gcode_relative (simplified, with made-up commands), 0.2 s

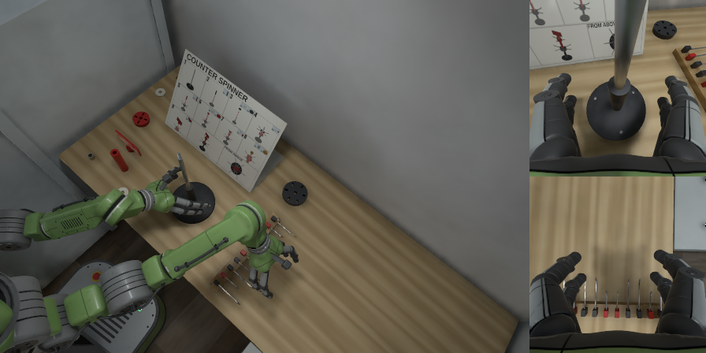R 469 -552 966, -4 -50 -87, -100 9 0, 103, tips 18 -60 147, 18 59 147, -18 59 147, -18 -59 147. L 538 -189 929, 74 -27 -62, -34 -94 2, 126, tips 18 75 146, 18 -74 146, -18 -74 147, -18 73 147. Base. Camera 267 -545 1938, 40 17 -90, 54 -84 8

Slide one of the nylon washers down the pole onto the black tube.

T1 G91 G1 X0.0 Y0.0 Z0.0 A0.0 B0.0 C0.0 S103.5
T2 G91 G1 X-6.6 Y1.9 Z2.1
